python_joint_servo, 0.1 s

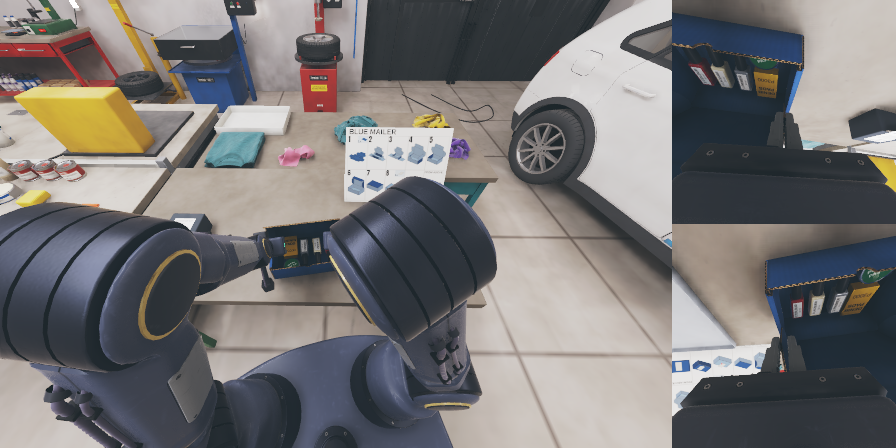R joints -75 41 -63 132 -19 -2 49, 440 -124 1016, 61 -6 -79, 13 99 3, 10. L joints -66 37 -51 128 29 -3 -9, 458 90 1016, 61 -5 -79, 3 100 -3, 2. Torso joints 580. Base. Camera 46 -17 1589, 61 -14 -78, -23 -97 0
right.servo_j([-1.304, 0.722, -1.092, 2.304, -0.332, -0.040, 0.857])
right.gripper.move(0.010)
left.servo_j([-1.155, 0.650, -0.895, 2.235, 0.504, -0.054, -0.149])
left.gripper.move(0.002)
torso.move(0.580)
base.move(0.000, 0.000, 0.000)

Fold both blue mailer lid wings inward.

right.servo_j([-1.465, 0.633, -1.211, 2.338, -0.340, 0.060, 0.840])
right.gripper.move(0.036)
left.servo_j([-1.153, 0.649, -0.891, 2.235, 0.502, -0.052, -0.151])
left.gripper.move(0.000)
